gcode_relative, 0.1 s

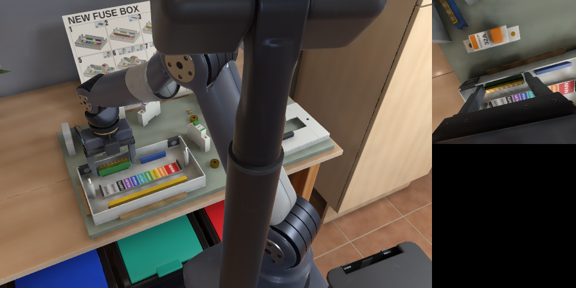R 445 262 50, 0 0 -100, 10 -100 0, 88. Camera -290 292 806, 66 -28 -70, -36 -93 3

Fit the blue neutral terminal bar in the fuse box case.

G91 G1 X0.2 Y0.1 Z10.9
